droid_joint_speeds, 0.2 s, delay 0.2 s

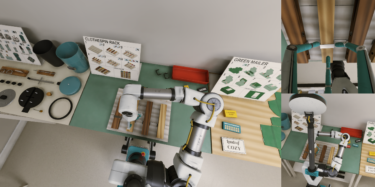R joints 127 14 -88 111 -63 88 38, 357 85 892, -10 0 -100, -52 -85 5, 55, tips 0 -38 201, 28 16 199, -27 16 199. Torso joints 150. Base. Camera 282 8 1633, 35 7 -93, 18 -98 0

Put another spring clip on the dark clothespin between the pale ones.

[-0.03, 0.27, -0.18, -0.39, -0.16, 0.13, 0.00, 0.57, 0.000, 0.025, -0.003, -0.006, -0.004, 0.001, 0.000, 0.000, 0.000, 0.005, 0.000, 0.000, 0.00]
